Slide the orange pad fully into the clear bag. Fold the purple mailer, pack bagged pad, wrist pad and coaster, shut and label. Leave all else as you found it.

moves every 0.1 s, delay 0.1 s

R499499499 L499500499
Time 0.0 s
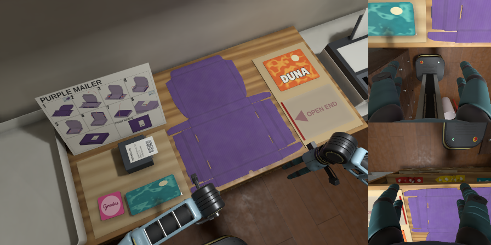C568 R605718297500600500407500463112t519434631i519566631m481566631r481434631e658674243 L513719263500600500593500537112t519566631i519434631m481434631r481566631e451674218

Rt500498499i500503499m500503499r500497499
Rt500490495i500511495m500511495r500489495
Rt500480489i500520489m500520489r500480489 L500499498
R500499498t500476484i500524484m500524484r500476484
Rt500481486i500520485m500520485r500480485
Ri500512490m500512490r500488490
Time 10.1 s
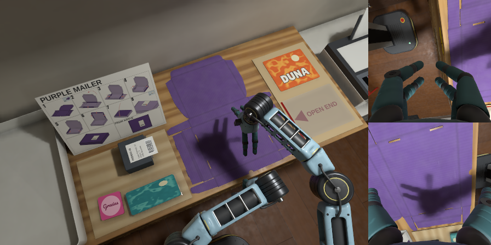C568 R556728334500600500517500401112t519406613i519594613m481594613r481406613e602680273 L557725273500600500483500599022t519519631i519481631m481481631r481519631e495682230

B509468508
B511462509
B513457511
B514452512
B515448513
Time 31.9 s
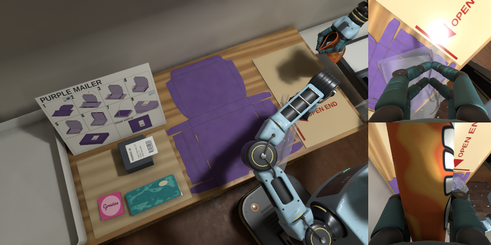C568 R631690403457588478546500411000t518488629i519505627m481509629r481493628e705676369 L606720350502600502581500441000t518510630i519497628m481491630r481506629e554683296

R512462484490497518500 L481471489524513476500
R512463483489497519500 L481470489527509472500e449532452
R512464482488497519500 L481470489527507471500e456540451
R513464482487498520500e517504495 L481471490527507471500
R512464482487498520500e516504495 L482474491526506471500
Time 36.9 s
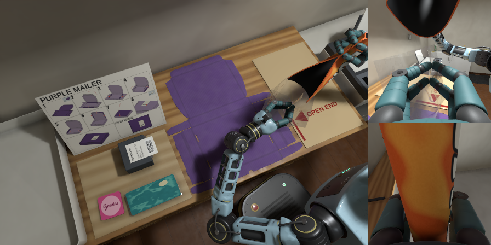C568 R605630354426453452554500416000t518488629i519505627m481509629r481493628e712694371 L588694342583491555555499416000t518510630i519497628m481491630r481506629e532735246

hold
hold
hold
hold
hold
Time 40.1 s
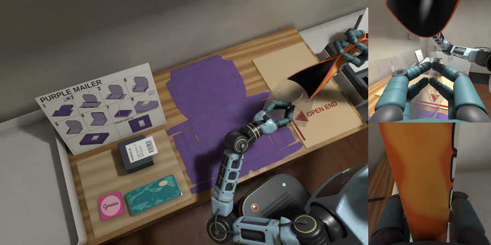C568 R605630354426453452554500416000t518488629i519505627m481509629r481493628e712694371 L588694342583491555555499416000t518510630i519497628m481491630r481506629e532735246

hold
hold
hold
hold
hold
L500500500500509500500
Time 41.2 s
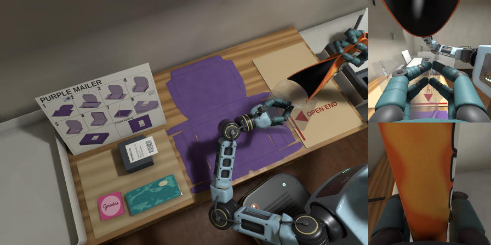C568 R605630354426453452554500416000t518488629i519505627m481509629r481493628e712694371 L588694343595491531531500405000t518510630i519497628m481491630r481506629e534736257

L501499502500526500500
L501499502500525500500
L501499502500523500500
L501499501500520501500
L501499501500517501500
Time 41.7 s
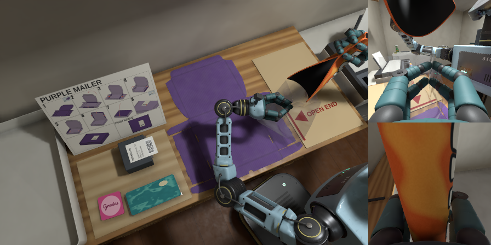C568 R605630354426453452554500416000t518488629i519505627m481509629r481493628e712694371 L587694343599490495495500400000t518510630i519496628m481491630r481506629e540730275

R500499498 L501499500500514501500
hold
L501500499500504500500
hold
hold
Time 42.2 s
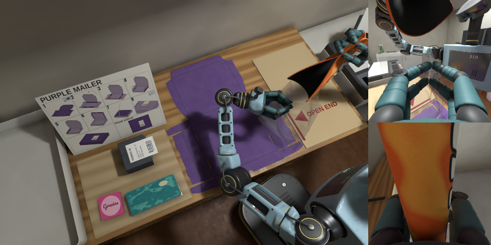C568 R606630354426453452554500416000t518488629i519505627m481509629r481493628e712694371 L588694344597491480479499402000t518510630i519496628m481491630r481506629e544725283

hold
hold
hold
hold
hold
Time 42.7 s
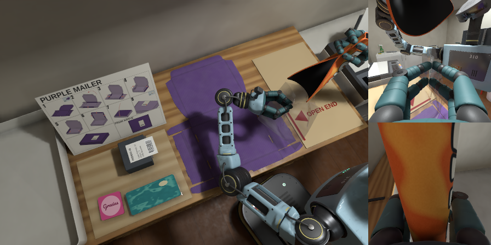C568 R605630354426453452554500416000t518488629i519505627m481509629r481493628e712694371 L588694344597491480479499402000t518510630i519496628m481491630r481506628e544726283

Lr500476485
hold
hold
hold
hold
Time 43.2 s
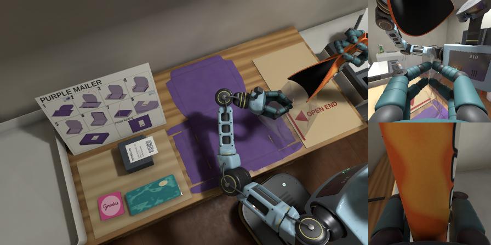C568 R605630354426453452554500416000t518488629i519505627m481509629r481493628e712694371 L588694344597491480480499402000t518510630i519496628m481491630r481506628e544726283

hold
hold
hold
hold
hold
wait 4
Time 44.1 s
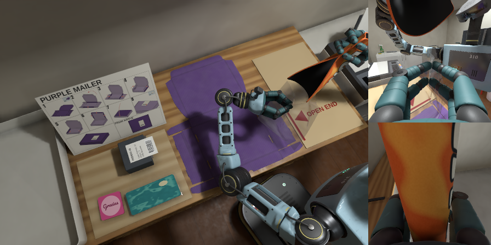C568 R605630354426453452554500416000t518488629i519505627m481509629r481493628e712694371 L588694344597491480480499402000t518510630i519496628m481491630r481506628e544726283

hold
hold
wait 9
R502506497
R503513496
R504519496
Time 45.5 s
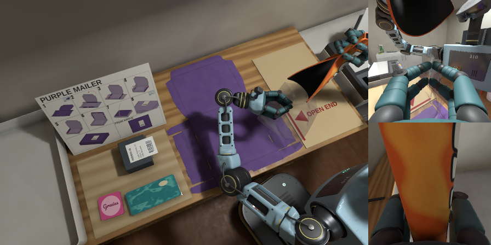C568 R606630354426453452554500416000t518488629i519505627m481509629r481493628e712694371 L588694344597491480480499402000t518510630i519496628m481491630r481506628e544726283

R504521497
R504521496
R504520496
R505519497
R507516499
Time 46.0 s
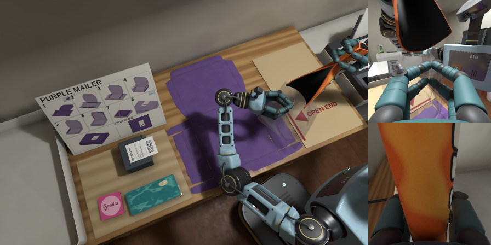C568 R607639353426453452554500416000t518488629i519505627m481509629r481493628e716699369 L588694344597491480480499402000t518510630i519496628m481491630r481506628e544725283

R511512503
R515508506501500499500
R516507509503500495500
R515507509506500491500
R510505506506499492500
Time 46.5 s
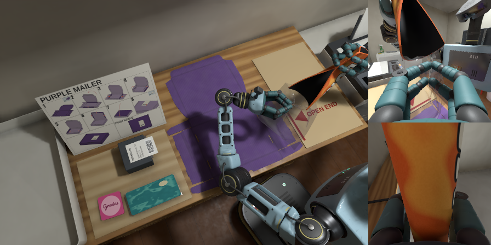C568 R612644355425454452554500416000t518488629i519505627m481509629r481493628e722700366 L588694344597491480480499402000t518510630i519496628m481491630r481506628e544726283

hold
R502500500501500498500
hold
hold
hold
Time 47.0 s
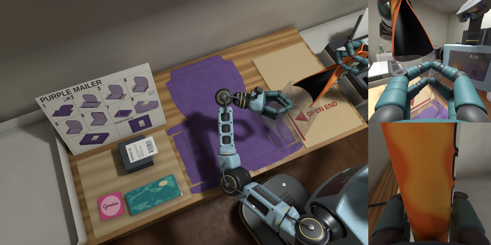C568 R615646357422462450554500416000t518488629i519505627m481509629r481493628e724698365 L588694344597491480480499402000t518510630i519496628m481491630r481506628e544726283

hold
hold
hold
R503499502
R506500505501500499500
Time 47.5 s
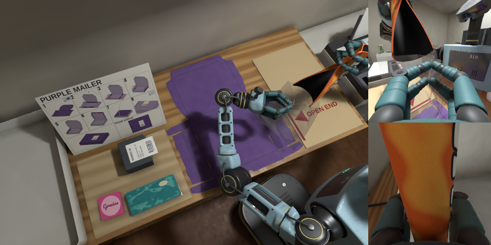C568 R615646357422462450554500416000t518488629i519505627m481509629r481493628e725698365 L588694344597491480480499402000t518510630i519496628m481491630r481506628e544725283

R503504503503500496500
R496508498505500492500
R490511493507500491500
R488512491507500490500
R487513490506500491500
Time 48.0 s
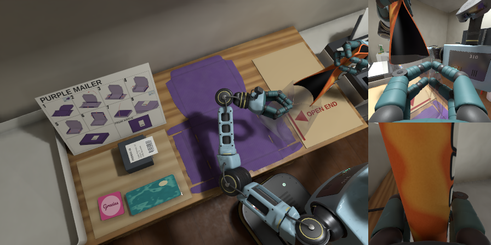C568 R614649357420472448555500416000t518488629i519505627m481509629r481493628e725697364 L588694344597491480480499402000t518510630i519496628m481491630r481506628e544725283

R488512490506500491500
R492509493
hold
hold
R500500498
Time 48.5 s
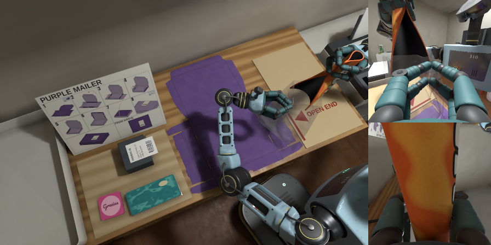C568 R610653354418482446555500416000t518488629i519505627m481509629r481493628e723695366 L588694344597491480479499402000t518510630i519496628m481491630r481506628e544725283

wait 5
R499500498501500499500
R495504495502500497500e498496501
R490508492503500496500e495492502
R487511489504500494500e494493503
R486513489505500494500
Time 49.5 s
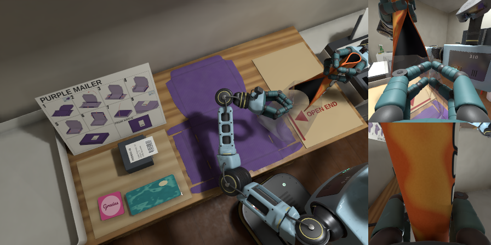C568 R608655353417486446555500416000t518488629i519505627m481509629r481493628e722694366 L588694344597491480479499402000t518510630i519496628m481491630r481506628e544726283

R486514489505500493500
R486516489504500494500
R486518489503501495500
R487520490503501496500
R488521490502500496500
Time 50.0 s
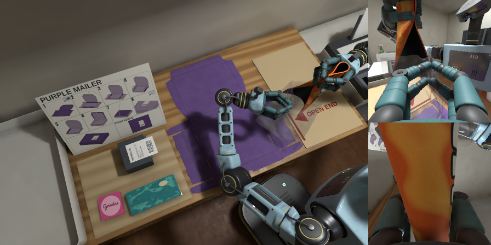C568 R602662349416496446554500416000t518488629i519505627m481509629r481493628e719692367 L588694344597491480479499402000t518510630i519496628m481491630r481506628e544725283

R489522491502500497500
R491522493
R493522494
R495521495
R496519495
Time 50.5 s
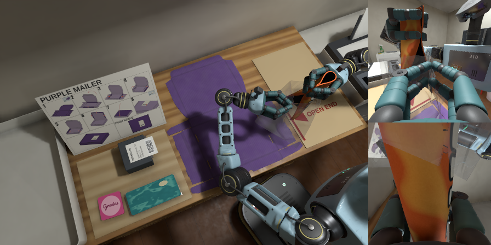C568 R598672346416500446554500416000t518488629i519505627m481509629r481493628e717694368 L588694344597491480480499402000t518510630i519496628m481491630r481506628e544725283

R497514496
hold
hold
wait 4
Ri500480488m500477486r500522487
Rt500495502i500502502m500498500r500501501
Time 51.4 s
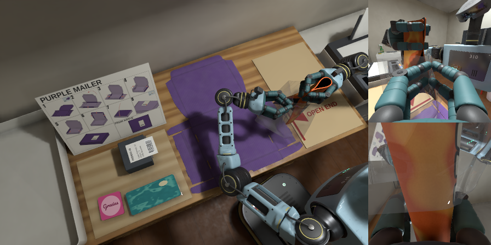C568 R597676346416500446554500416000t518488629i519505627m481509629r481493628e717696369 L588694344597491480480499402000t518510630i519496628m481491630r481506628e544725283

Rt500451503i500551506m500547505r500451505
Rt500430493i500580493m500577491r500422491
Rt500437487i500575486m500572486r500427486
Rt500462481i500549480m500548480r500452480
hold
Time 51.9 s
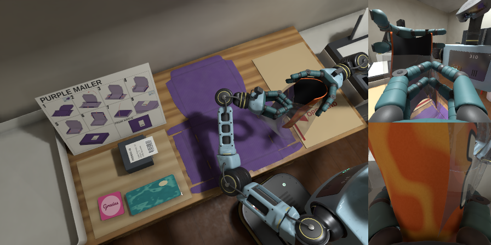C568 R597676346416500446554500416112t518420624i519577626m481577626r481423625e717696369 L588694344597491480480499402000t518510630i519496628m481491630r481506628e544725283

hold
Rt500494495i500507494m500507494r500493494
Rr500495496
hold
hold
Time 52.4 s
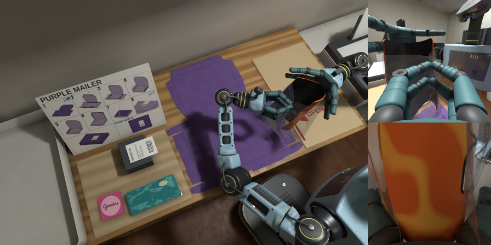C568 R597676346416500446554500416112t518407614i519592615m481592614r481408615e717696369 L588694344597491480479499402000t518510630i519496628m481491630r481506628e544725283

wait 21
R501500499
hold
R503500500
R503499501
R504499501
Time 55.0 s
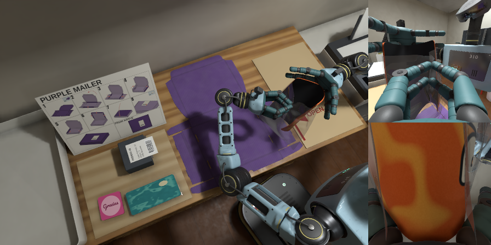C568 R597677346416500446554500416112t518407614i519592614m481593614r481407614e717696368 L588694344597491480479499402000t518510630i519496628m481491630r481506628e544725283

R504499501
R504499501
R504500501
R504500501
R505499502
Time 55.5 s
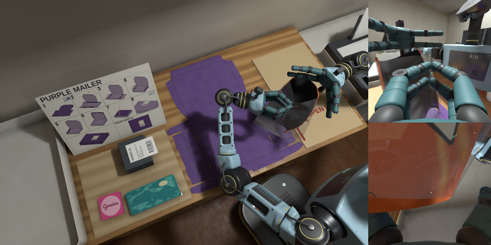C568 R599676347416500446554500416112t518407614i519592614m481593614r481407614e719696368 L588694344597491480480499402000t518510630i519496628m481491630r481506628e544725283

R508498504
R513498507
R516497509
R518497511
R519497511
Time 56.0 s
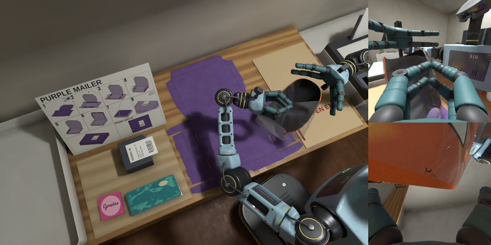C568 R603676350416500446554500416112t518407614i519592614m481593614r481407614e722697366 L588694344598491480480499402000t518510630i519496628m481491630r481506628e544725283

R519496511
R518496510
R518496511
R518497511
R517497510
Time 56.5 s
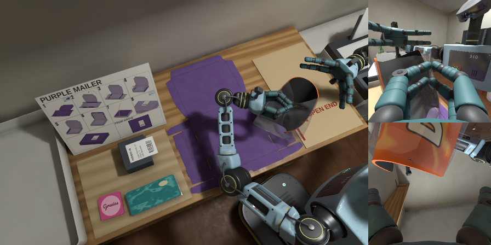C568 R611675355416500446554500416112t518406614i519592614m481593614r481407614e727697363 L588694344598491480480499402000t518510630i519496628m481491630r481506628e544725283

R512498506
hold
R502499500
hold
hold
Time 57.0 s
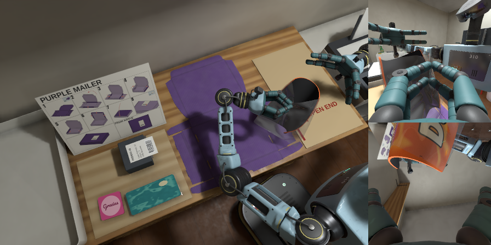C568 R616674358416500446554500416112t518406614i519592614m481593614r481407614e730697361 L588694344598491480480499402000t518510630i519496628m481491630r481506628e544725283

hold
R503499500501500499500
R519495509504501494500
R539491519507502488500
R553488526510503483500
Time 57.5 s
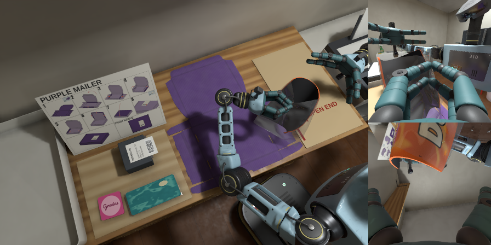C568 R617674359416502446554500416112t518406614i519592614m481593614r481407614e731697360 L588694344597491480480499402000t518510630i519496628m481491630r481506628e544725283

R559488529511503481500 L502499499
R560488530512503481500 L506500501501501501500
R559488530512502481500 L512501504
R559488530511503480500 L522502508501502503500
R557489530511503480500e491487506 L531503512501502504500
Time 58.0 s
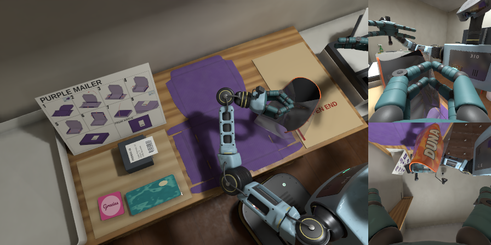C568 R641670371418531452550500414112t518406614i519592614m481593614r481407614e736694356 L590694344597492479479500402000t518510630i519496628m481491630r481506628e545725284

R549496530512502479500 L536505515501503505500
R539505531513501478500 L538505515501503504500
R522519533515500475500 L537507515502503505500
R508530535517498472500 L536509514502503505500
R496541536519497469500e472484516 L535513514502503505500
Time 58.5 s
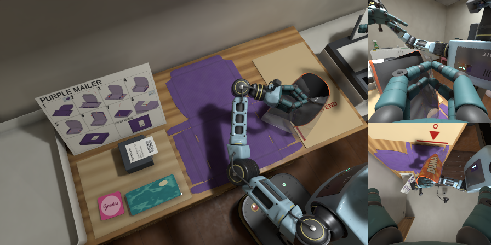C568 R661671386430561462548500412112t518406614i519592614m481593614r481407614e730689359 L604696351597498475475499403000t518510630i519496628m481491630r481506628e552722292

R490547537520497468500e473484513 L533516513501503505500
R487550537520497468500e473486512 L530518511501502505500e518493513
R486552537520497468500e472490512 L527520510e515495510
R485552537520497468500 L525521509502500503500e514497508
R485551535520497469500 L524522509502500503500e516499507
